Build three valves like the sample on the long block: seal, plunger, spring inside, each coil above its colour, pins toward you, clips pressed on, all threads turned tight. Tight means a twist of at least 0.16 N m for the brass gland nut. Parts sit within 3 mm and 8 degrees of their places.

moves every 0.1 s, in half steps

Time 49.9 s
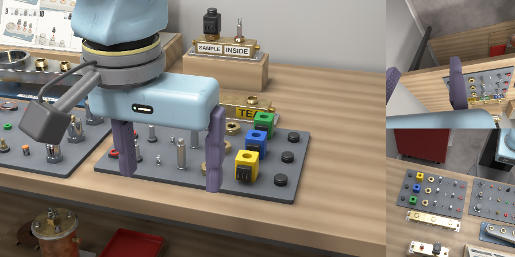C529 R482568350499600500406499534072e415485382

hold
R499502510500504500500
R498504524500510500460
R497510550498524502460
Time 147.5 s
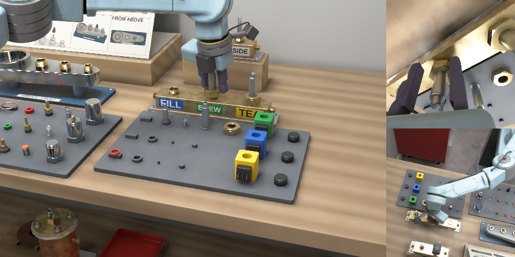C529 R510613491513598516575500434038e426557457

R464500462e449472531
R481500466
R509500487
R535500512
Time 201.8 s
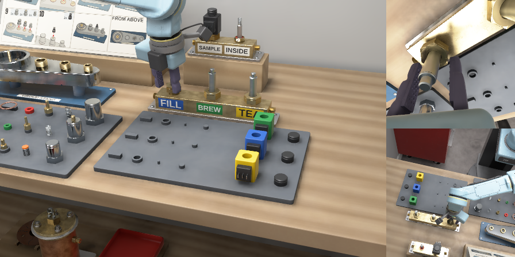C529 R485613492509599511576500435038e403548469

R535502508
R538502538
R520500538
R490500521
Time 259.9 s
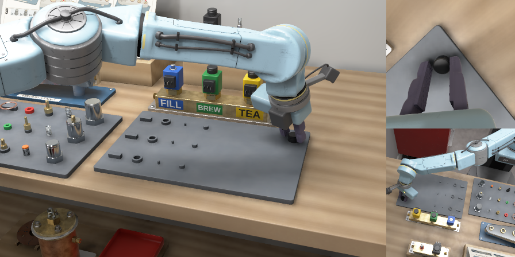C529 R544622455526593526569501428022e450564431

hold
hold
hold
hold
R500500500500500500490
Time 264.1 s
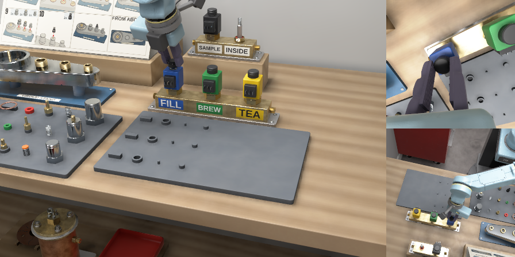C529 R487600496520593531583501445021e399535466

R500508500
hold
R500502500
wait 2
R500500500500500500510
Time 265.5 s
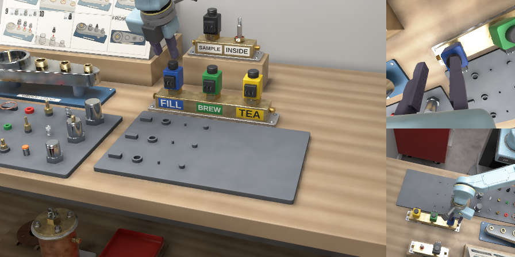C529 R485597499520593531583501445031e396534467

R498512504e498508504
R500514500
R500516500
R500520500
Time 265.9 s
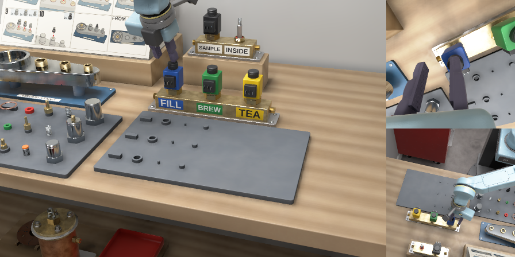C529 R484599499520593532583501445031e396535467

R500524500
R500528500
R500532500
R500534500
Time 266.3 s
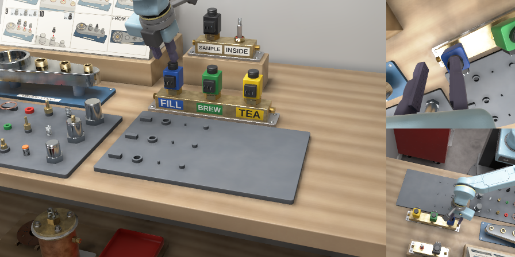C529 R484599499521592532583500445031e396535467

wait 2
R500526502
R500518502
R500508500
R500498500
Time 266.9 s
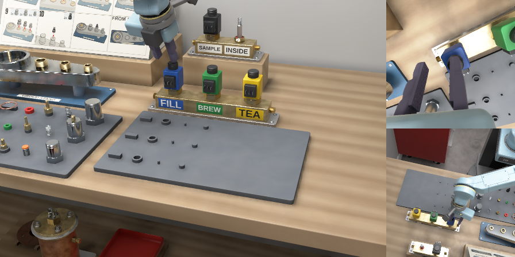C529 R484599499520593532583501445031e396535467

R500482500
R502462500498500500540
R511436493500500500540
R522418486500500500540
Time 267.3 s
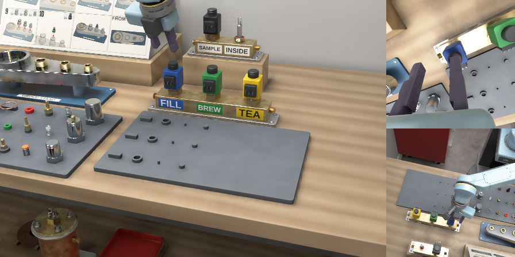C529 R485591499520593531584501445041e397531465

R537412476
R545422470
R541444472
R526466481
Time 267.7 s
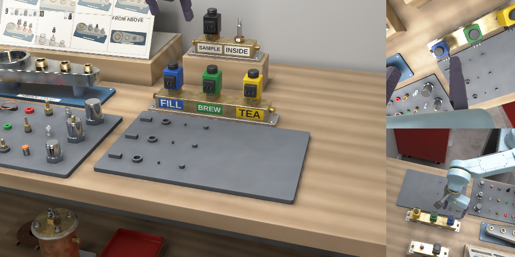C529 R494574493520593531583501445072e404524458

R513484493
hold
hold
hold
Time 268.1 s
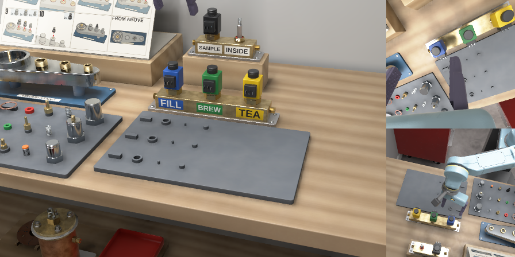C529 R495572492520593531583501445072e406524457

hold
hold
hold
hold
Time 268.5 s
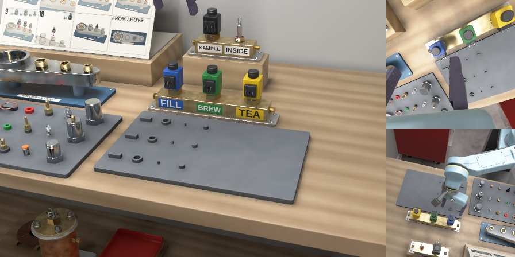C529 R495572492520593531583501445072e406524457

hold
hold
hold
hold
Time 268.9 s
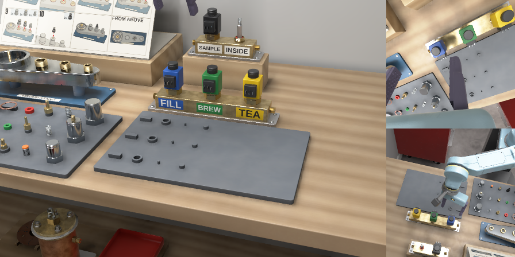C529 R495572492520593531583501445072e406524457

done
